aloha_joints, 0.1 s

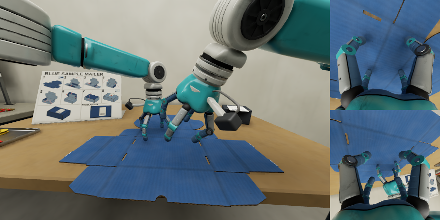R joints 76 40 -63 123 60 -81 38, 422 -34 102, 37 32 -87, 43 77 47, 79, tips 0 -46 123, 47 0 123, 0 46 123, -46 0 123. L joints 92 17 -85 50 96 -80 -65, 566 40 22, 0 0 -100, 44 90 0, 105, tips 0 59 123, 59 0 123, 0 -59 123, -59 0 123. Torso joints 366. Base. Head 0 14. Camera 171 0 206, 97 0 -25, 0 -100 0
[1.599, 0.290, -1.481, 0.878, 1.682, -1.391, -1.134, 0.83, 0.000, 0.059, 0.123, 0.059, 0.000, 0.123, 0.000, -0.059, 0.123, -0.059, 0.000, 0.123, 1.325, 0.700, -1.106, 2.146, 1.055, -1.413, 0.657, 0.63, 0.000, -0.046, 0.123, 0.047, 0.000, 0.123, 0.000, 0.046, 0.123, -0.046, 0.000, 0.123, 0.366, 0.000, 0.000, 0.000, 0.001, 0.249]

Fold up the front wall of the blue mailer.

[1.580, 0.280, -1.485, 0.869, 1.667, -1.373, -1.136, 0.83, 0.000, 0.060, 0.123, 0.059, 0.000, 0.124, 0.000, -0.059, 0.123, -0.059, 0.000, 0.123, 1.317, 0.575, -1.118, 2.223, 0.913, -1.488, 0.925, 0.63, 0.000, -0.046, 0.123, 0.047, 0.000, 0.123, 0.000, 0.046, 0.123, -0.046, 0.000, 0.123, 0.366, 0.000, 0.000, 0.000, 0.002, 0.249]
